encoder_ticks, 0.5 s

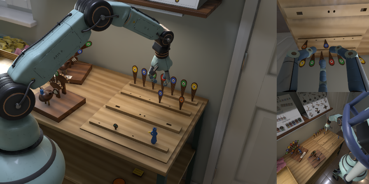R joints 24 47 71 10 48 -88, 614 -249 191, 20 2 -98, 52 84 12, 42, tips 0 -29 146, 25 14 146, -25 15 147. Torso joints 314. Base. Camera -496 -694 919, 74 38 -56, 47 -88 3
2322,2580,2855,2163,2600,1052,42,0,-29,146,25,14,146,-25,15,147,314,0,0,2048

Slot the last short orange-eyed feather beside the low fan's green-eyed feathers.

2380,2773,2560,2169,2683,976,42,0,-28,146,25,14,146,-25,15,146,314,0,0,2048
